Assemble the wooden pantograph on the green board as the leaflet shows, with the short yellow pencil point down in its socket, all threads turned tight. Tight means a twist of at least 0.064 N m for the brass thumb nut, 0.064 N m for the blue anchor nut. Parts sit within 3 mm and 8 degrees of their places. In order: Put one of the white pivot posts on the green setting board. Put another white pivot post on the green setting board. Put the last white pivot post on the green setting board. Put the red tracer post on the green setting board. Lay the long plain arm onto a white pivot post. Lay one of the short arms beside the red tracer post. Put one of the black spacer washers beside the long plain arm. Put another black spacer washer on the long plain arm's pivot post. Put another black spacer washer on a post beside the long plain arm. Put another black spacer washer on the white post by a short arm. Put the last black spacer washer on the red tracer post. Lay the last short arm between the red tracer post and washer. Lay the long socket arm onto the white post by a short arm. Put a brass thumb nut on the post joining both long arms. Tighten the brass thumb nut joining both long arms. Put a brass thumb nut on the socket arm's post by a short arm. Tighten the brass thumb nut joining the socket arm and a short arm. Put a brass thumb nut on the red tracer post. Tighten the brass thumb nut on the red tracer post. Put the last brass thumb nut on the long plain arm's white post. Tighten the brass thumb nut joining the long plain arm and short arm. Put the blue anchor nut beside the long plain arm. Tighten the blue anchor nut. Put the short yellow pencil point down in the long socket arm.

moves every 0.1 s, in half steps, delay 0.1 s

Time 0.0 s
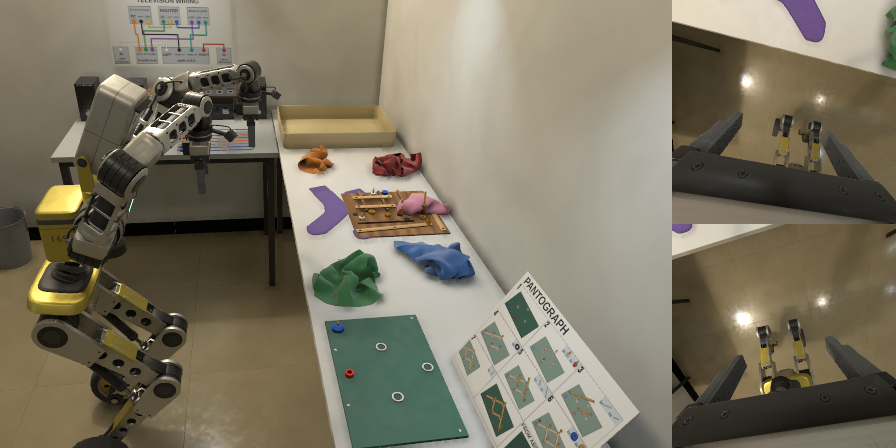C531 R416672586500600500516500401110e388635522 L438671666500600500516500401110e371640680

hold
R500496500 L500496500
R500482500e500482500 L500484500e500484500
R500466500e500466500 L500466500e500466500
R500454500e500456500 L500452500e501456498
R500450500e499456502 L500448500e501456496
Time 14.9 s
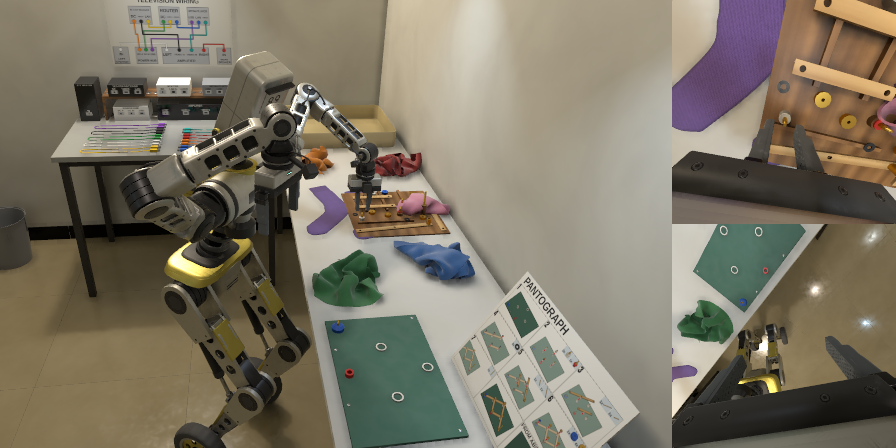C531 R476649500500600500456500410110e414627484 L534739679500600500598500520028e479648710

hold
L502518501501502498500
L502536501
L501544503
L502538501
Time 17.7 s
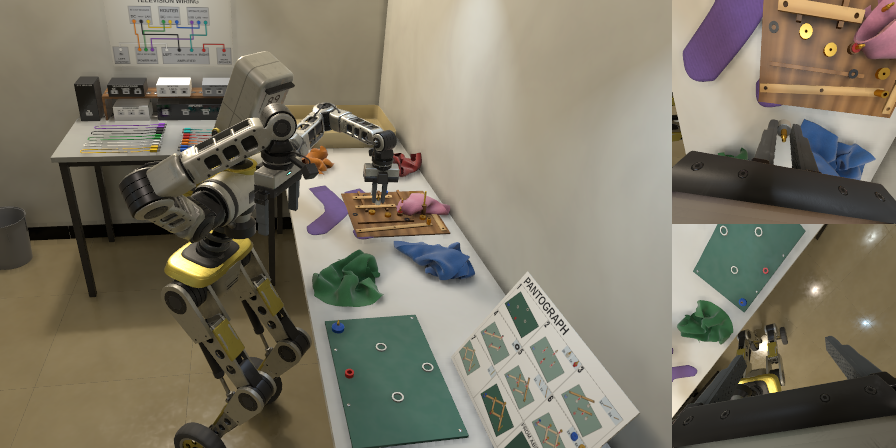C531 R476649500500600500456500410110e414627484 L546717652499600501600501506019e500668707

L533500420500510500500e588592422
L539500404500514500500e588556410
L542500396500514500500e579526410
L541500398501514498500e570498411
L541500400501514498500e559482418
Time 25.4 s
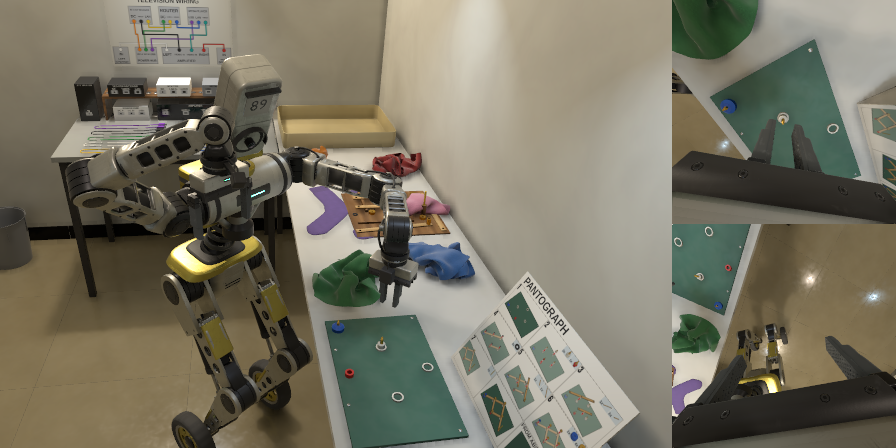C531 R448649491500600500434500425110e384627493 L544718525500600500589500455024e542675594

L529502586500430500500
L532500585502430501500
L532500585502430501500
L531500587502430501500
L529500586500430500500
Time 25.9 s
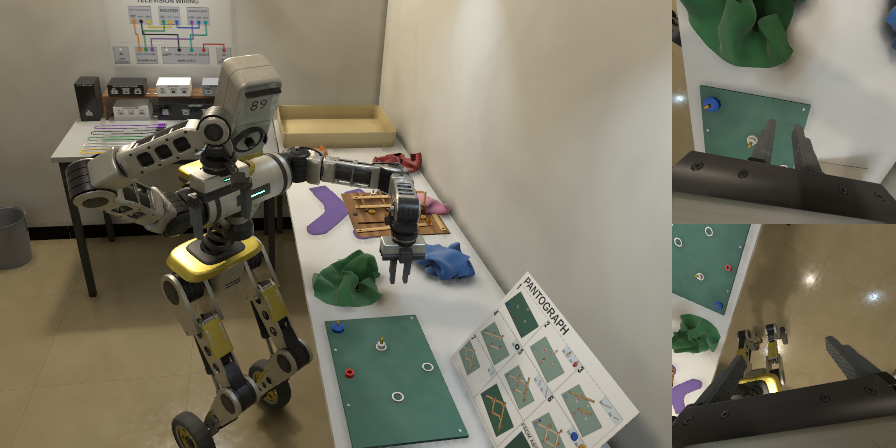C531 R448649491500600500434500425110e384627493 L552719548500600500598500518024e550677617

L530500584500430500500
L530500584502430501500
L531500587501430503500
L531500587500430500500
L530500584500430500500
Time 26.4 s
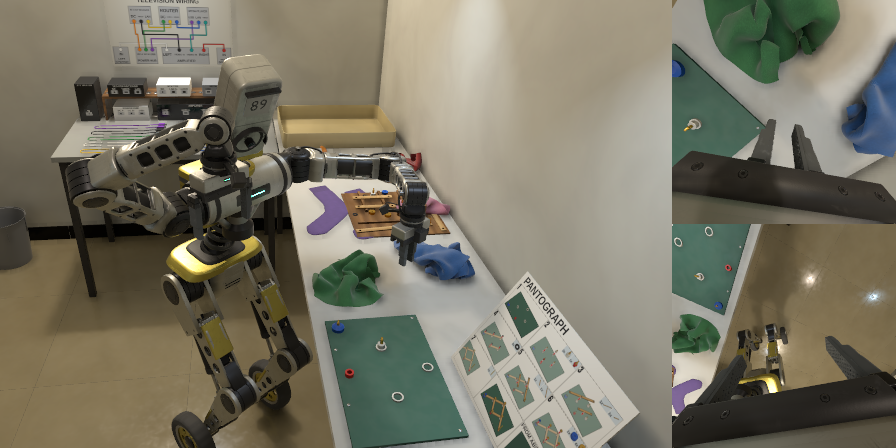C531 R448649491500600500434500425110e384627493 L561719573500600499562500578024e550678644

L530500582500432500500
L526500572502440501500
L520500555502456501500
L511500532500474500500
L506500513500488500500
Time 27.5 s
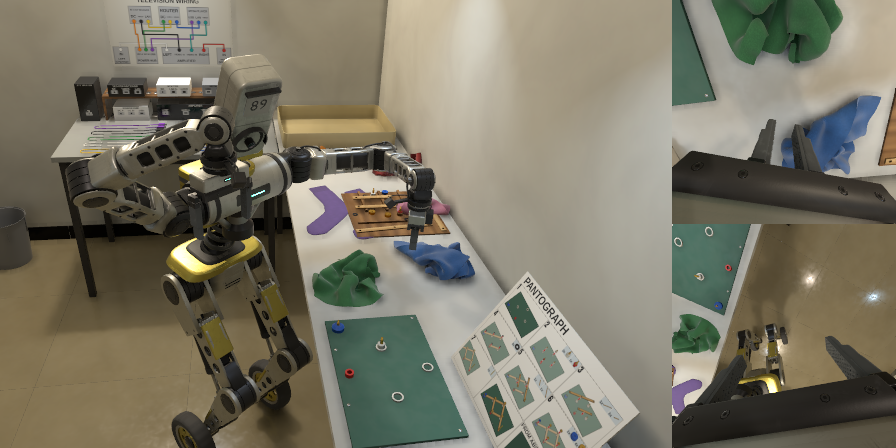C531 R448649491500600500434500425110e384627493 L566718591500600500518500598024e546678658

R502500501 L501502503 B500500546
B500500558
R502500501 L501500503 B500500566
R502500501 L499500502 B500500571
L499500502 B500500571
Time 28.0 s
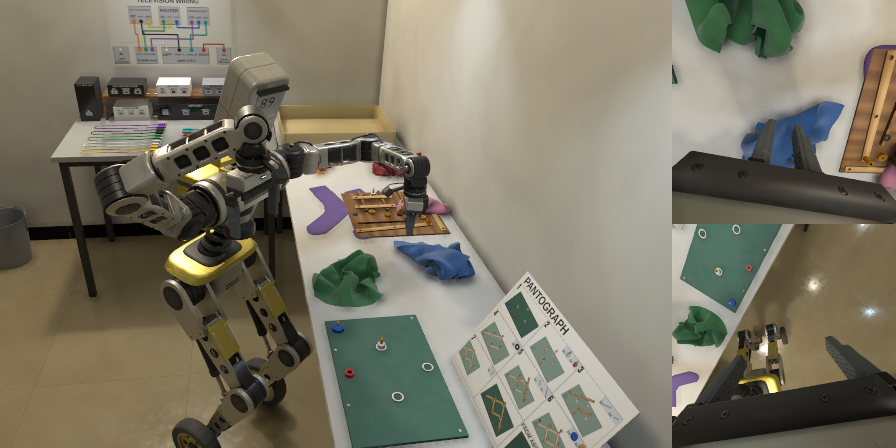C531 R467649496500600500448500415110e403627486 L566719615500600500501500600024e533678678

B500500566
B500500558
B500500547
L501500498 B500500532
R498500499 B500500516
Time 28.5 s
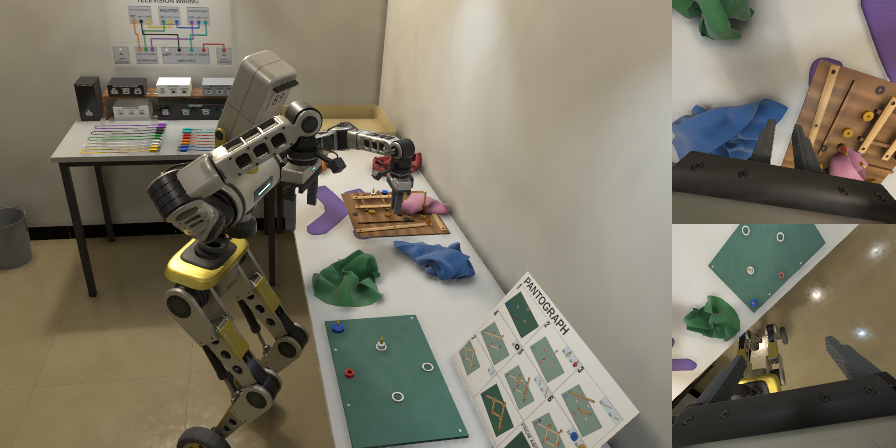C531 R489649507500600500469500405110e430627483 L558719645500600500478500597024e512678699

R497500497 L501500496
hold
hold
hold
L497500520500486500500
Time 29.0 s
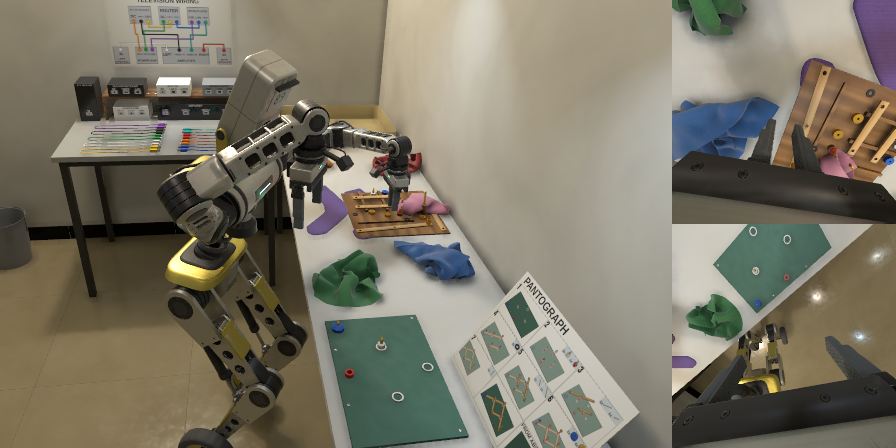C531 R491649508500600500471500404110e432627483 L557719648500600500475500597024e509678701

L495500541500468500500
L492500565500450500500
L491500580500438500500
L490500588500432500500
L489500590500432500500
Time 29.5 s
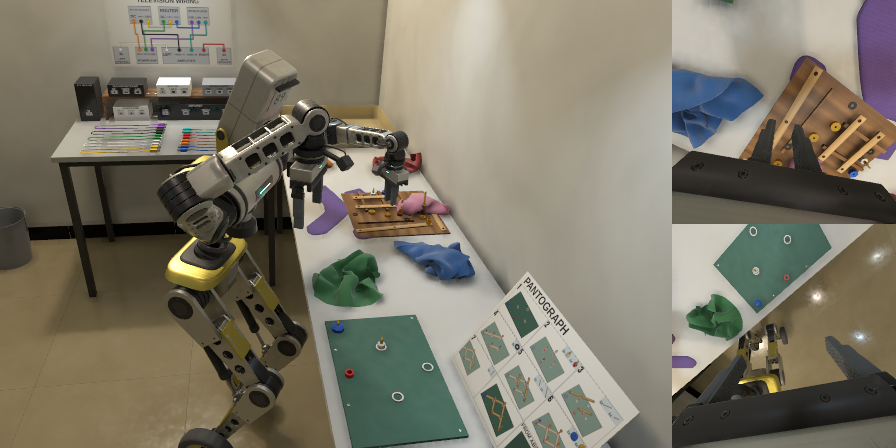C531 R491649509500600500471500404110e432627483 L555719663500600500439500579024e498676710

L489500590500430500500
L489500590500430500500
L489500590500432500500
L488500592500432500500
L488500592500430500500
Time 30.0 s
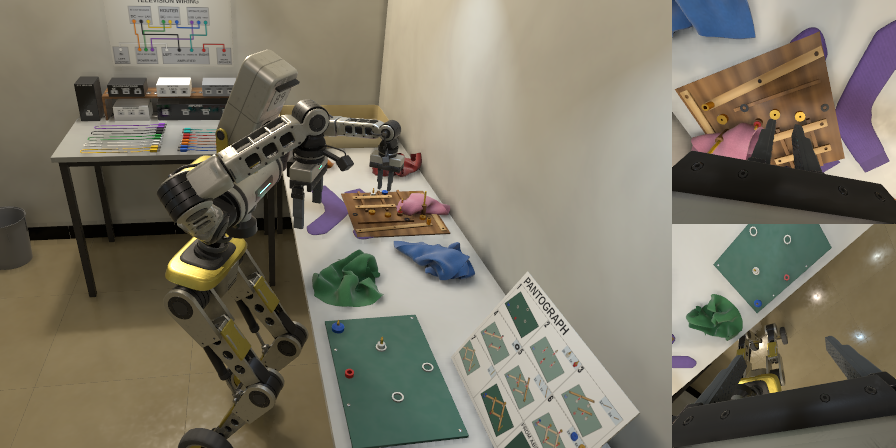C531 R491649508500600500471500404110e432627483 L551719687501600500404501527024e484674716

L491500591502430501500
L491500591501432503500
L489500590500432500500
L487500589500430500500
L489504586500432500500
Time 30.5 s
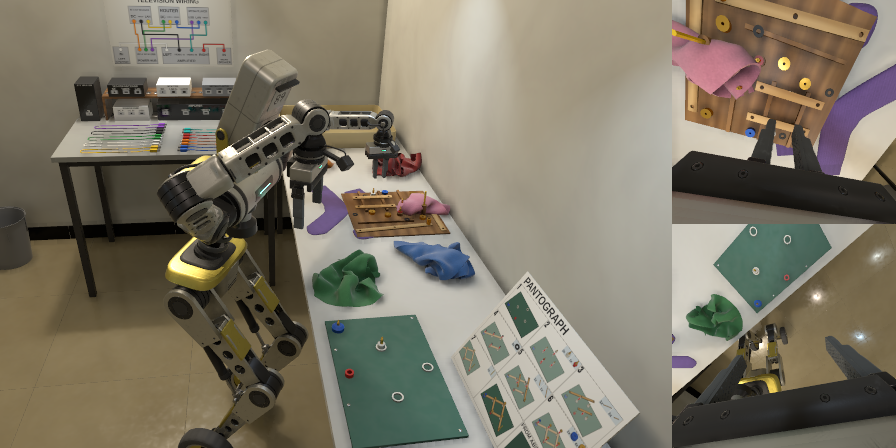C531 R491649508500600500471500404110e432627483 L549719709500600500405500469024e478672718

L492518576502438501500
L493538564502448501500
L495564541500468500500
L497582520e499506502
L500574506e502510501
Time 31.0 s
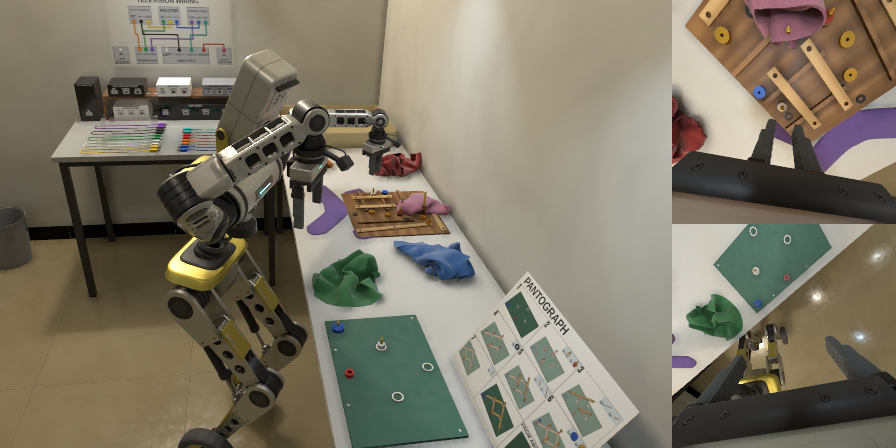C531 R491649509500600500471500404110e432627483 L546727728500600499432499427024e475671719

L502552501
L500526500
hold
hold
hold
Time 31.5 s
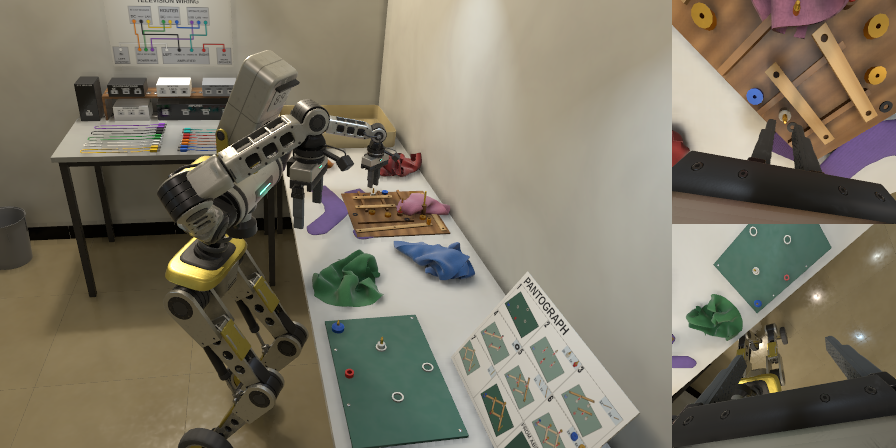C531 R491649509500600500471500404110e433627483 L546739728500600499432500427024e475673719

hold
L501518498
L501536498502500501500
L503544499
L500538500
L500524500
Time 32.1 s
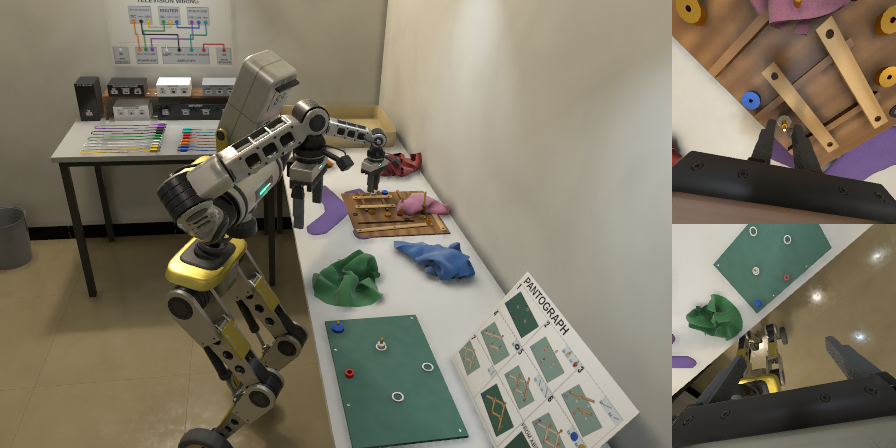C531 R491649509500600500471500404110e432627483 L546745728500600500432500427024e477673719

L500512500
hold
hold
L500500500500500500476
hold
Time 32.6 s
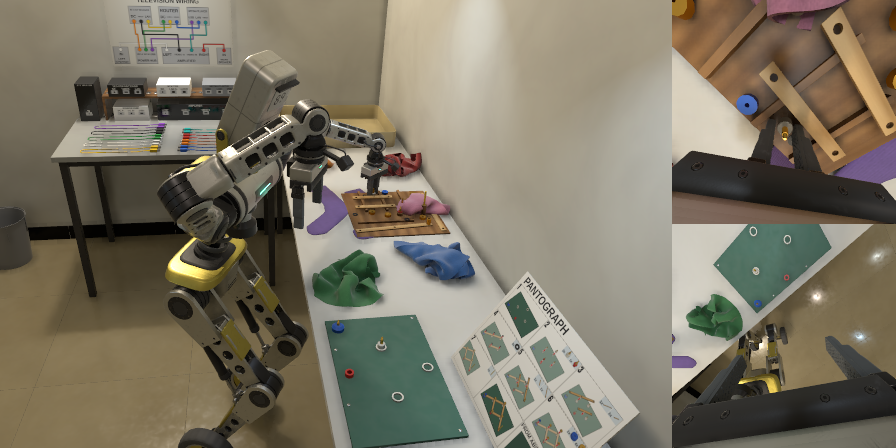C531 R491649509500600500471500404110e433627483 L546748728500600500432500427024e478674718

hold
hold
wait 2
L500476500
L500448500
L500420500
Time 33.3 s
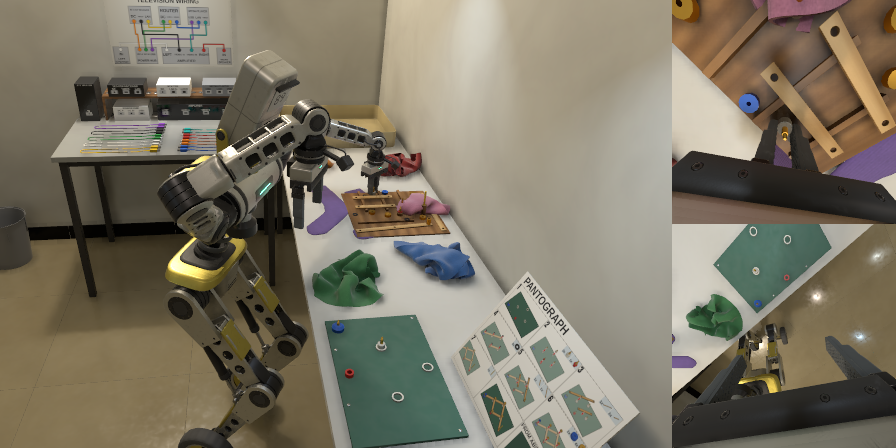C531 R491649509500600500471500404110e433627483 L547745728500600500432500427019e477673718

L499404497
L493398484500502500500
L487406467500504500500
L477430442500510500500
L470458416500518500500e476500506
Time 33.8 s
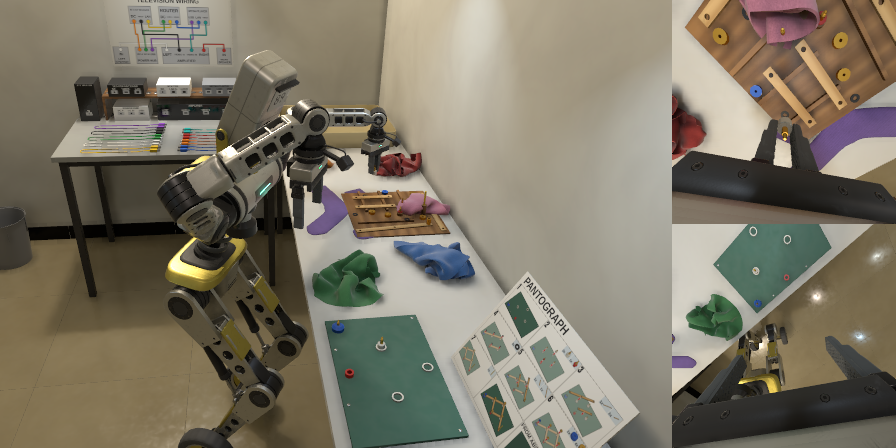C531 R491649509500600500471500404110e433627483 L544719721500600501429501429019e472671720

L464482403500522500500
L464496398497522501500
L462502398497520503500
L464502403497518501500
L470502422498514499500
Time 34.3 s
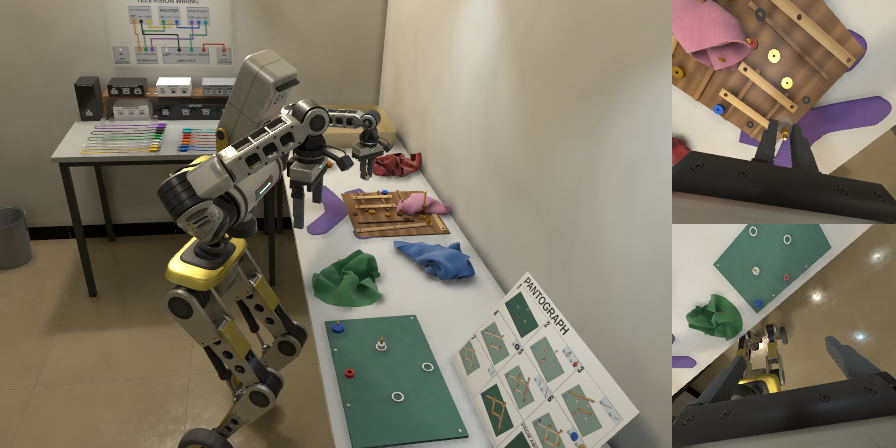C531 R491649509500600500471500404110e432627483 L535716698500600501418501443019e468670720

L478502445497510501500
L490502470497506501500
hold
hold
hold
B500500498
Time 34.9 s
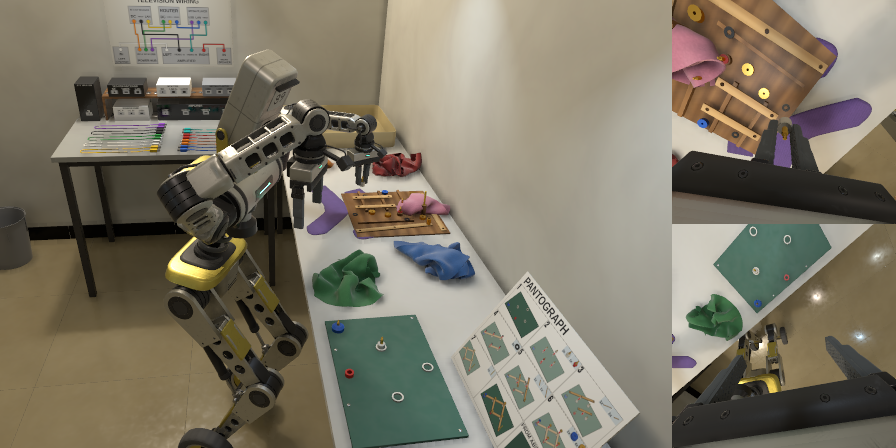C531 R491649509500600500471500404110e432627483 L532717688501600500415500448019e468670720

L500500500 B500500492
B500500483
B500500474
L501500498 B500500465
R498500499 B500500457
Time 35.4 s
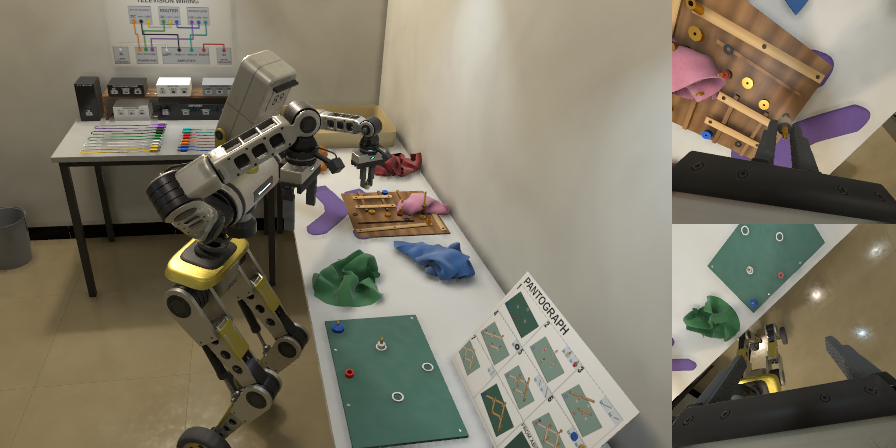C531 R486649505500600500466500406110e427627483 L537717682501600500412500453019e473670718

L501500498 B500500450
B500500443
B500500436
L501500498 B500500431
R498500499 B500500426
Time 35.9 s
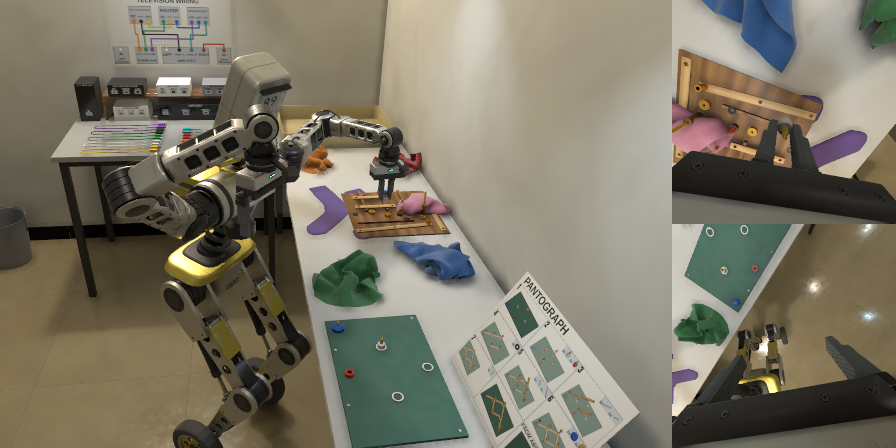C531 R463649495500600500445500416110e399627487 L554717654500600500403500475019e502670704

B500500422
B500500419
B500500418
B500500417
B500500417
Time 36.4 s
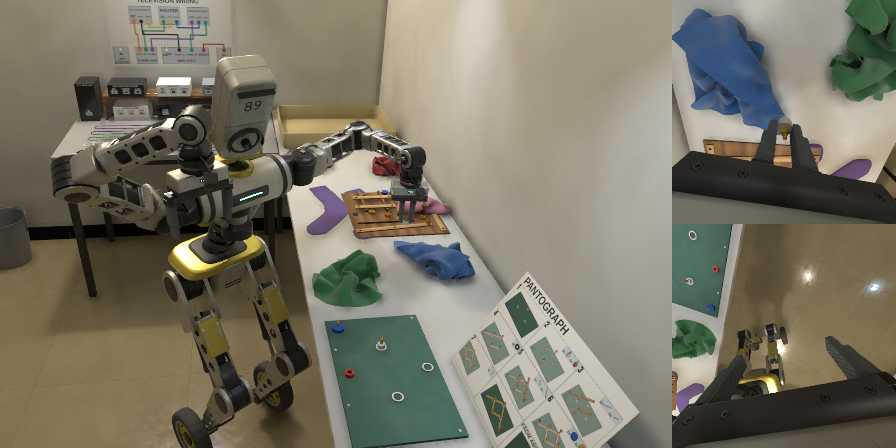C531 R431649490500600500423500437110e368627501 L566717615500600500400500505019e531670678

B500500418
B500500420
B500500423
B500500427
B500500433
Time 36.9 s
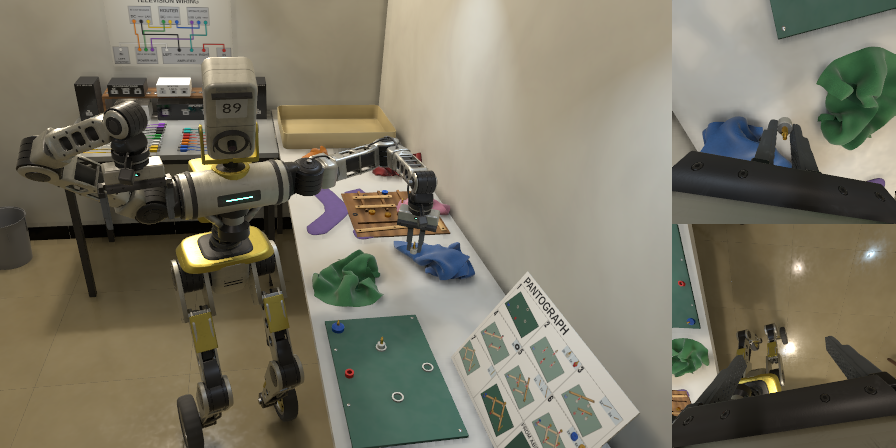C531 R403649494500600500409500459110e347627519 L566717579500600500405500531019e547670652

B500500438
B500500444
B500500451
R501500498 B500500460
L501500503 B500500468
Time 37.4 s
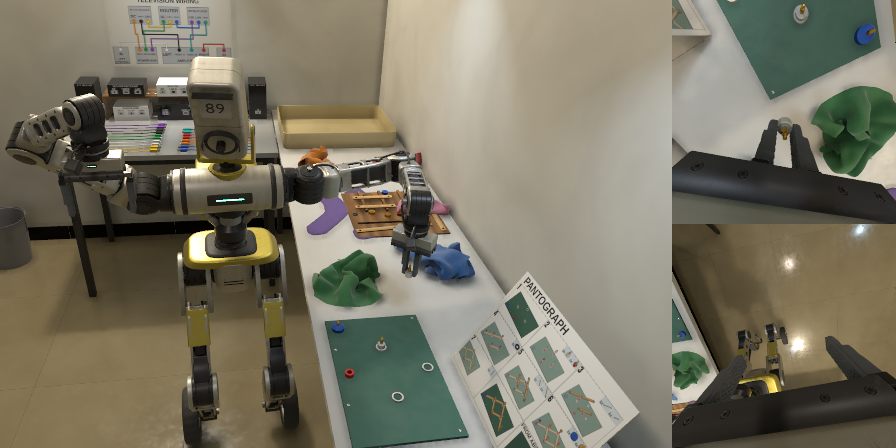C531 R380649503500600500402500481110e330627542 L558717549500600500414500551019e557670621

B500500476
R502500501 B500500485
L501500503
hold
hold
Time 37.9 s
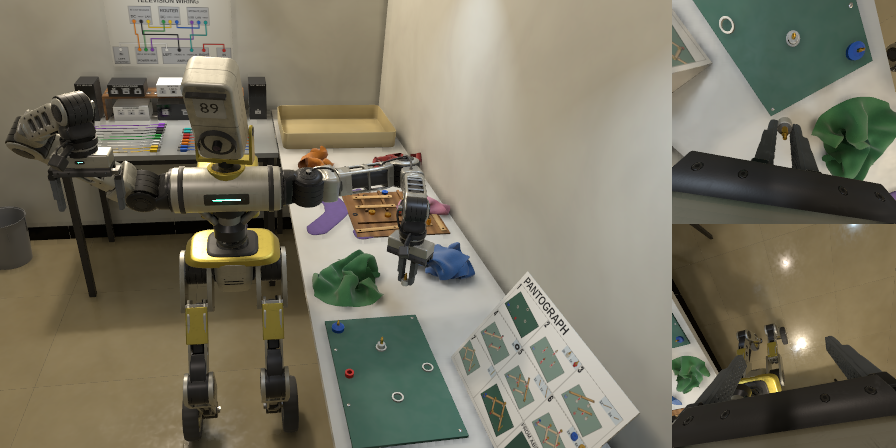C531 R376649505500600500401500485110e328627547 L556717543500600499417500555019e558670615

hold
hold
L506500479500504500500
L514500452500508500500
L520500424500512500500
L524500409500516500500
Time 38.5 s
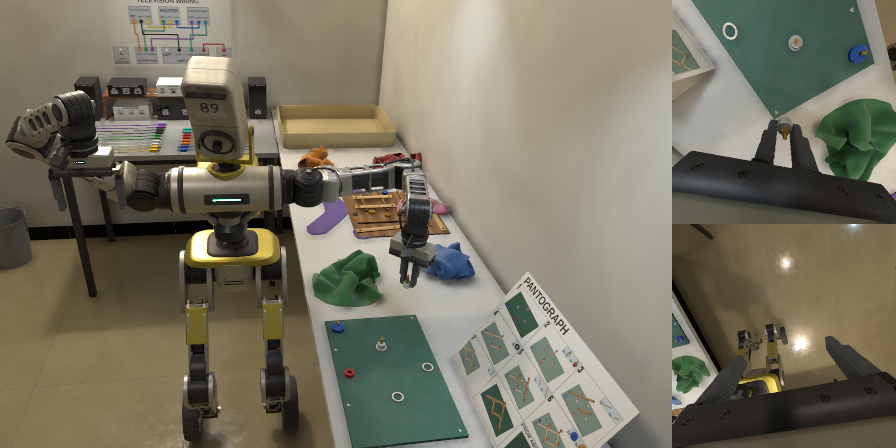C531 R376649505500600500401500485110e328627547 L558717537500600499419500559019e561672606

L528500399501518498500
L529500397501518498500
L529502397499518497500
L528510399498518499500
L523534412498516499500
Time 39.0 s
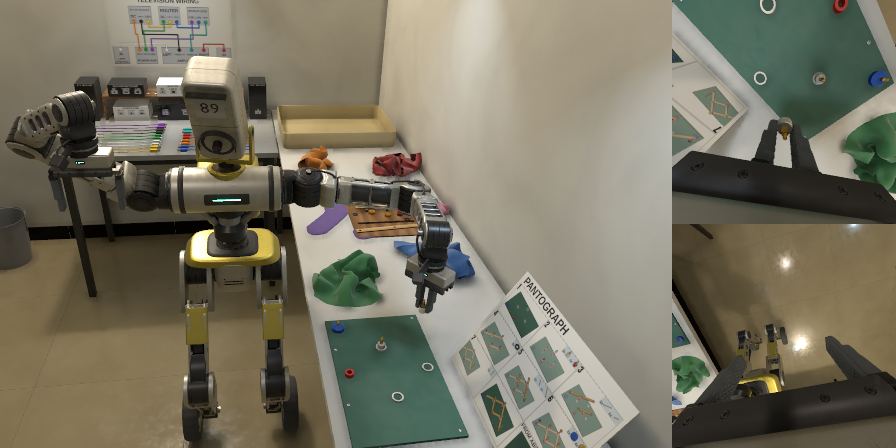C531 R376649505500600500401500485110e328627547 L566717510500600500430499571019e561678578

L520562431499512497500
L513586460499506497500e489516466
L506594485
L503578499
L502556501
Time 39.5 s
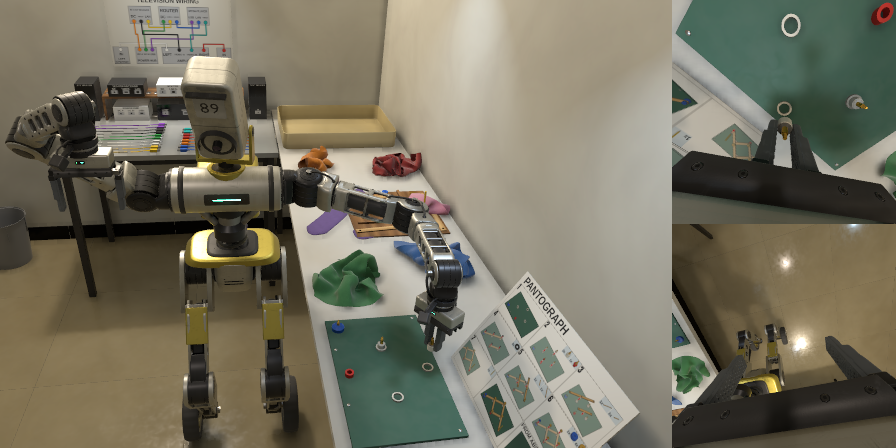C531 R376649505500600500401500485110e328627547 L569734498500600500435500576019e558682569

L500528500
hold
hold
hold
L500500500
L500504500
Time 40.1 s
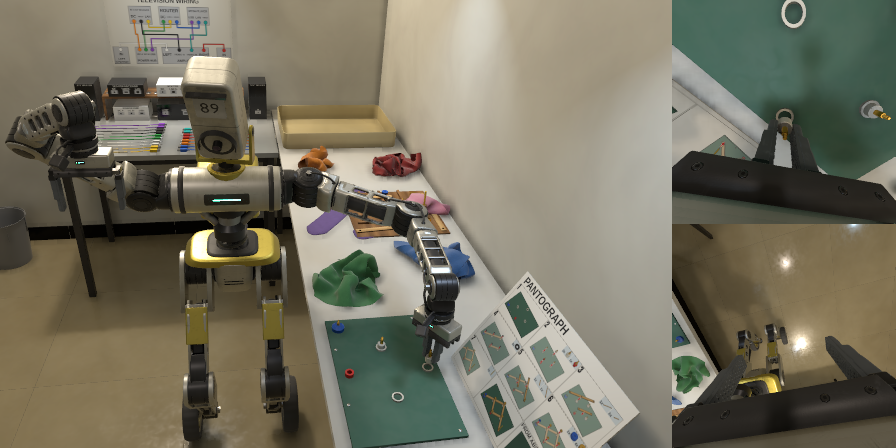C531 R376649505500600500401500485110e328627547 L569741498500600500435500576019e558684570

L500508500
L500510500
L500510500
L500510500
L498512499
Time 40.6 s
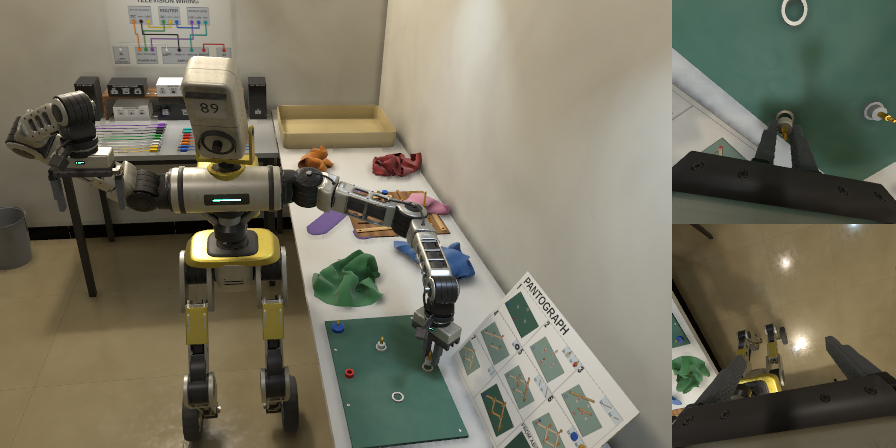C531 R376649505500600500401500485110e328627547 L569744498500600500435500576019e558685569

L500512500
L500510500
L500508500
L500510500
L500510500
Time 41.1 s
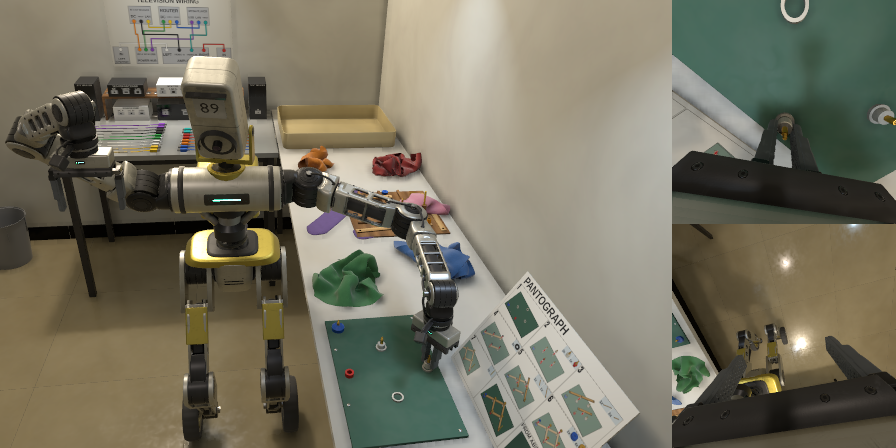C531 R376649505500600500401500485110e328627547 L569747498500600500435500576019e558685569

L500508500
L500506500
hold
L500502500
hold
L500502500500500500511
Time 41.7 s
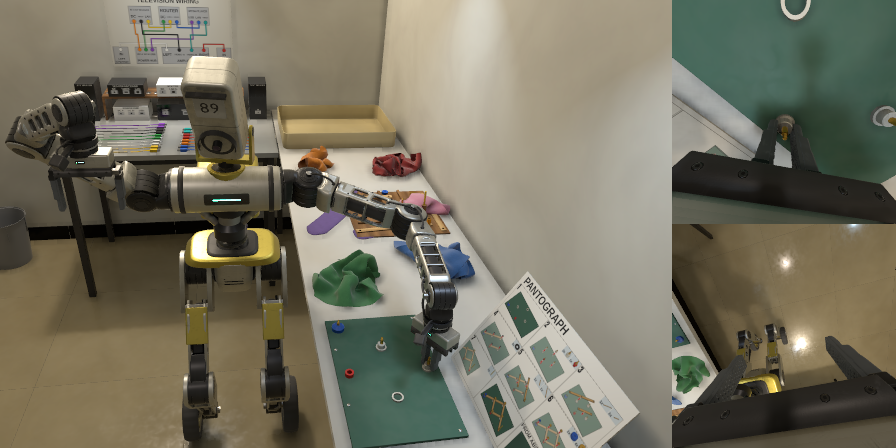C531 R376649505500600500401500485110e328627547 L569748498500600500435500576019e557686569

hold
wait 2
L500496500
L500478500
L500456500
L500436500
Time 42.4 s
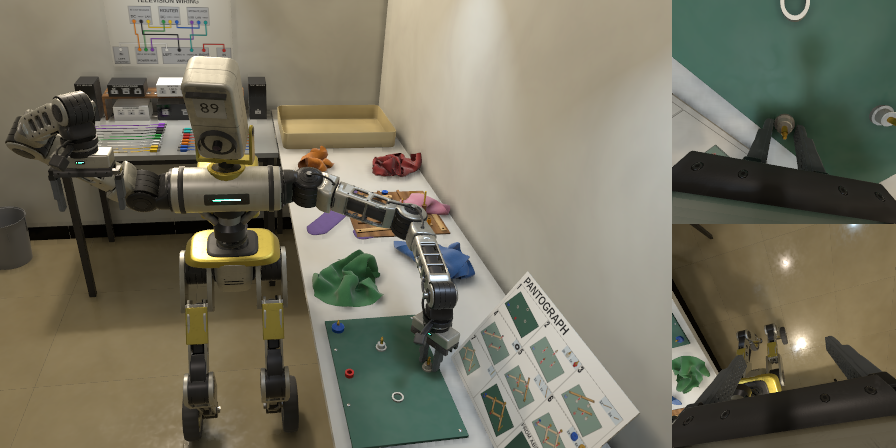C531 R376649505500600500401500485110e328627547 L569745498500600500435500576030e558685570

L500424500
L499412504
L496406511500504500496
L494426521500524500500
L490456531502546501500
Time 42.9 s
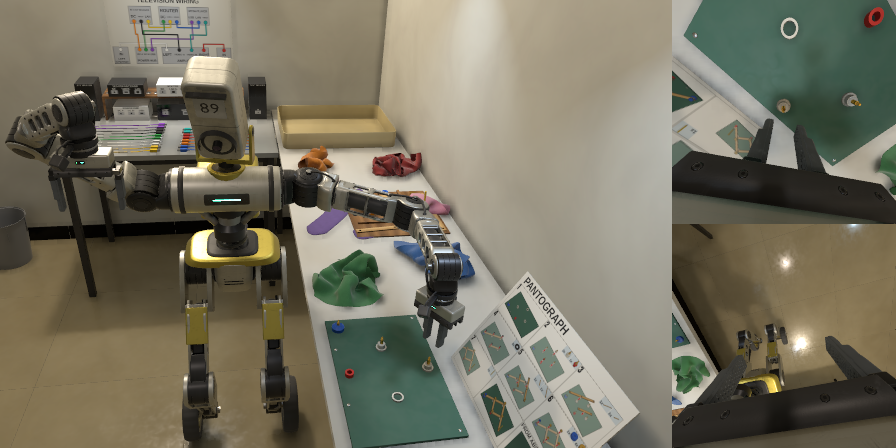C531 R376649505500600500401500485110e328627547 L569725499500600499436501576026e559680570

L488480538502562501500
L486490542500568500500
L485496546500570500500
L484498547502572501500
L486500548502572501500
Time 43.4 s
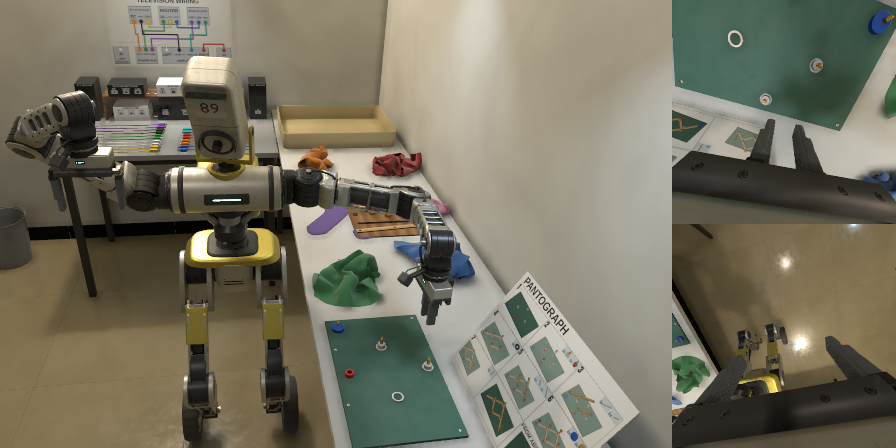C531 R376649505500600500401500485110e328627547 L565719509500600500484501599026e561677580

L483500549500570500500
L483500549500570500500
L483500549502570501500
L486500548502570501500
L484500547499570502500
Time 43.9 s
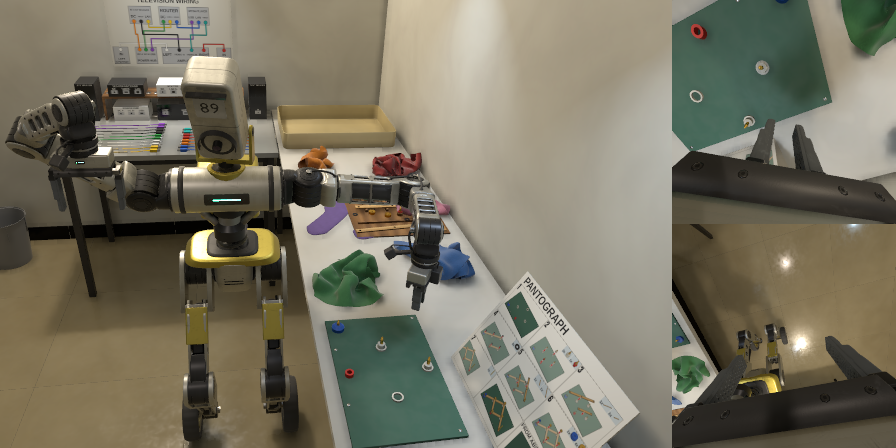C531 R376649505500600500401500485110e328627547 L561718522501600500548500588026e562675594

L483500549499570502500
L483500549500570500500
L486500548500570500500
L485500546502568501500e492492542
L488500536502554501500e493500534
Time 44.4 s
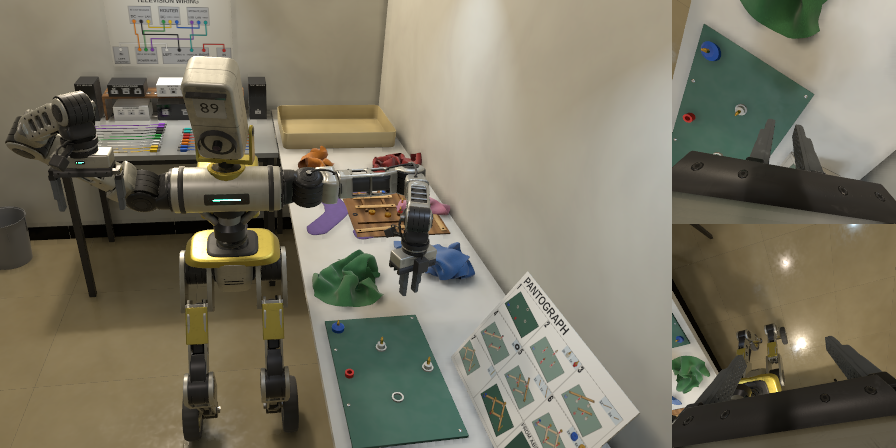C531 R376649505500600500401500485110e328627547 L556718535500600499591500541026e561671607

L493500525500536500500
L495500513500518500500
hold
L500500500
hold
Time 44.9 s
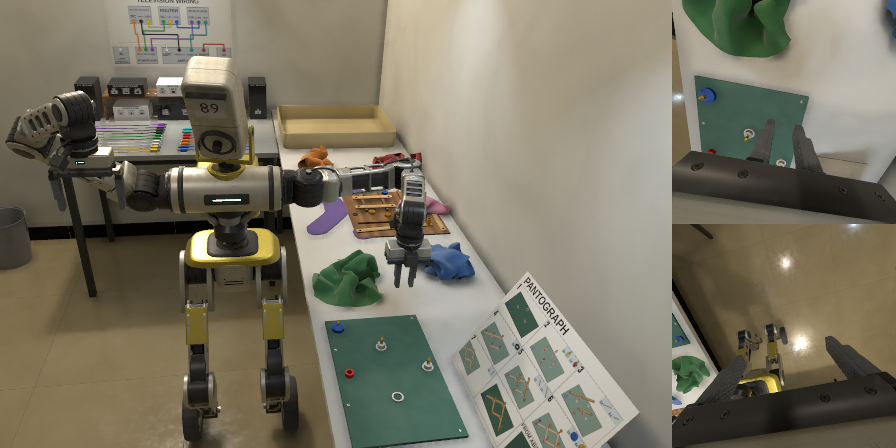C531 R376649505500600500401500485110e328627547 L554718541500600500599500512026e559671613

hold
B500500505
B500500514
B500500524
L502500501 B500500534
R503500499 B500500543
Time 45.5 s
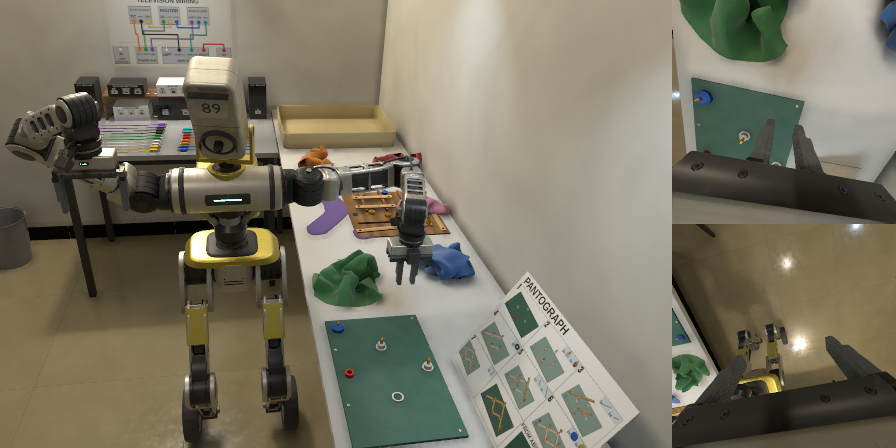C531 R381649502500600500402500480110e331627540 L557718547500600500598500518026e558671621

L501500503 B500500551
B500500559
B500500566
B500500571
B500500575
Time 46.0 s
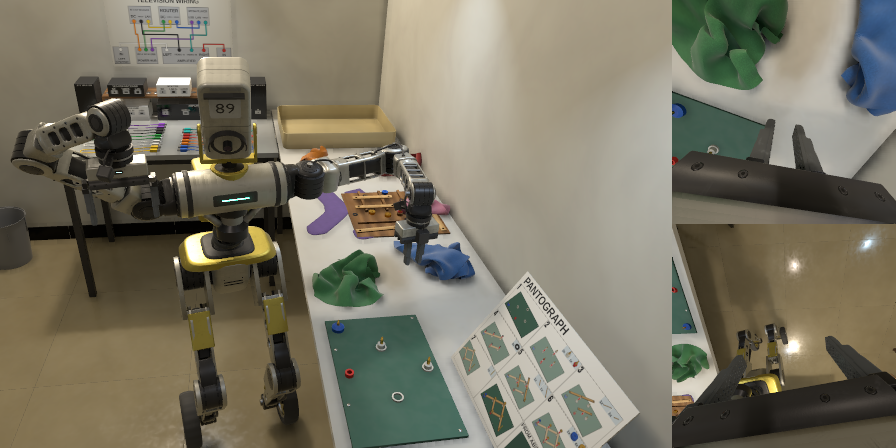C531 R402649494500600500408500460110e347627519 L565718575500600500592500538026e549671649

B500500579
L499500502 B500500581
B500500582
B500500582
B500500581
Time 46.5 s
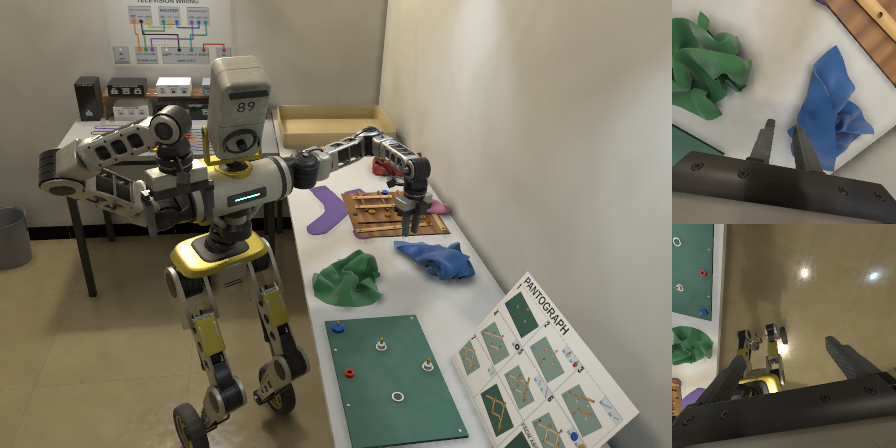C531 R434649490500600500424500435110e374627498 L565718616500600500577500564026e528671682

B500500577
B500500573
R500500500 B500500568
B500500562
B500500554
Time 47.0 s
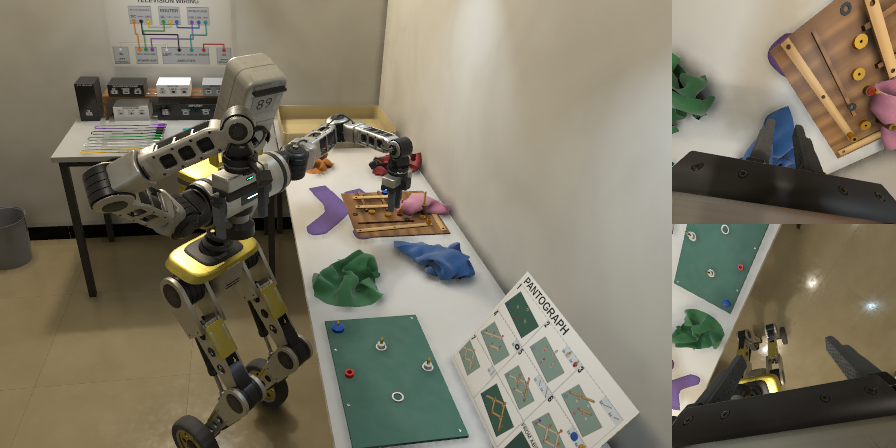C531 R460649494500600500443500418110e397627488 L556718649500600500559500581026e507671701

L501500498 B500500546
B500500538
R498500499 B500500529
B500500519
L501500498 B500500508
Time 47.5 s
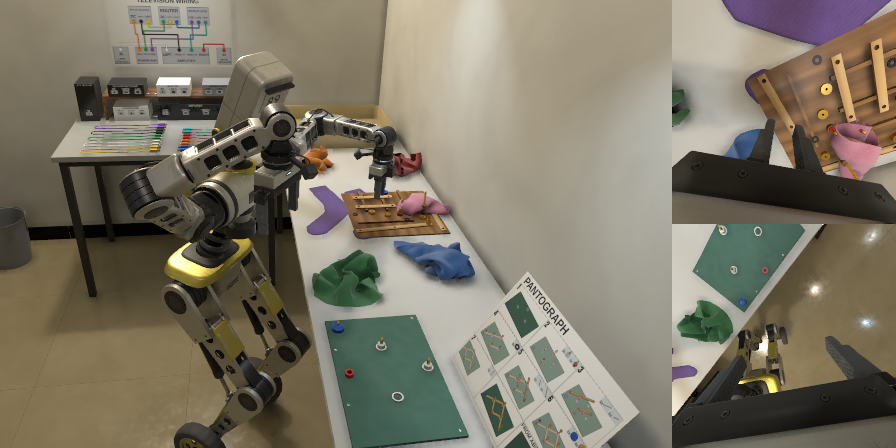C531 R477649501500600500457500410110e416627484 L545718669500600500544500590026e488671713

R498500499
hold
hold
hold
L503500508504516500500
